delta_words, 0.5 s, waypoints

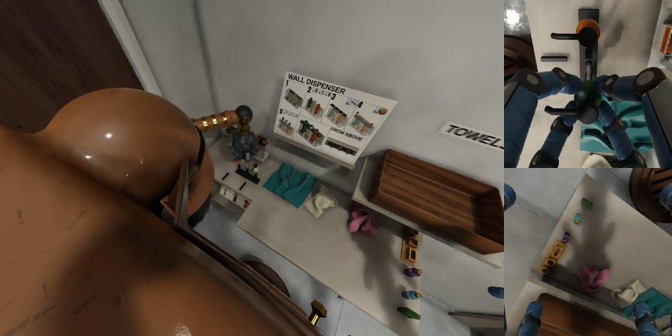R 641 478 -78, 0 100 0, -70 0 71, 195, tips 0 -110 179, 109 0 179, 0 109 179, -109 0 179. L -37 736 631, 1 100 1, -21 -1 98, 27, tips 0 23 178, 24 0 177, 0 -24 178, -23 0 178. Base. Head 45 53. Camera 946, 0 80 60, 100 0 0

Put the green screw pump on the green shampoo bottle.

R right 0 tipaway 0 L left 5 up 56 away 19 ccw 14 close 15t500488494i483500491m500518491r518500491 B500500500
